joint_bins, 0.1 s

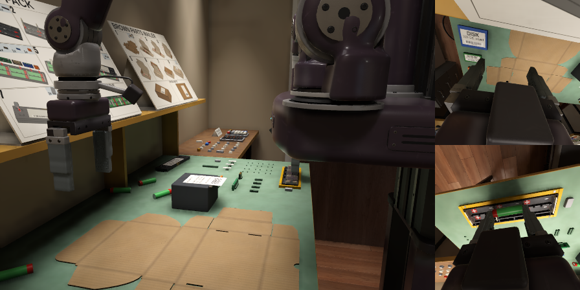R joints 82 60 19 90 0 11 98, 117 -575 47, 0 -1 -100, -2 100 -1, 64. L joints 3 28 24 100 0 29 -3, 441 205 220, 0 0 -100, 0 -100 0, 94. Torso joints 809. Base. Camera 95 670 384, 24 -95 -21, -97 -25 1

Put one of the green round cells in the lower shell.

128 128 128 128 128 128 127 146 128 128 128 128 128 128 128 255 128 128 128 128
